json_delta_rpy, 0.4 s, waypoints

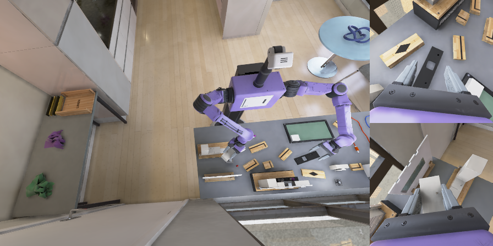R 475 -244 246, 38 -45 -81, -78 -63 -1, 49. L 508 425 99, 31 -53 -79, -87 -50 0, 69. Base. Camera 675 -461 1347, -39 -6 -92, 6 99 -9

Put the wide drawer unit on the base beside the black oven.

{"right": {"position": {"x": -62.8, "y": 22.7, "z": -55.4}, "rotation": {"roll": -0.1, "pitch": 0.2, "yaw": -23.5}, "grip": 0.42}, "left": {"position": {"x": -10.4, "y": 59.5, "z": -23.4}, "rotation": {"roll": 2.0, "pitch": 0.9, "yaw": -14.9}}}
